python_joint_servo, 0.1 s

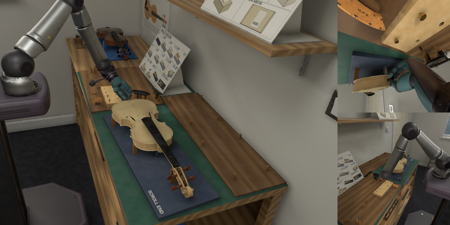R joints -34 54 -5 102 110 -61 -169, 492 8 82, 6 -100 0, 54 3 -84, 4, tips 15 37 124, 24 54 124, 6 58 126, -10 43 56, -22 42 51. Torso joints 708. Base. Camera 150 -1195 775, 37 77 -52, 92 -39 8
arm.servo_j([-0.590, 0.950, -0.091, 1.781, 1.920, -1.057, -2.945])
arm.gripper.move(0.004)
arm.move_thumb(0.015, 0.037, 0.124)
arm.move_index(0.024, 0.054, 0.124)
arm.move_middle(0.006, 0.058, 0.126)
arm.move_ring(-0.010, 0.043, 0.056)
arm.move_little(-0.022, 0.042, 0.051)
torso.move(0.708)
base.move(0.000, 0.000, 0.000)

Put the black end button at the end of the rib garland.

arm.servo_j([-0.582, 0.949, -0.096, 1.788, 1.910, -1.048, -2.941])
arm.gripper.move(0.000)
arm.move_thumb(0.015, 0.044, 0.122)
arm.move_index(0.023, 0.052, 0.125)
arm.move_middle(0.006, 0.052, 0.123)
arm.move_ring(-0.011, 0.043, 0.056)
arm.move_little(-0.022, 0.042, 0.050)
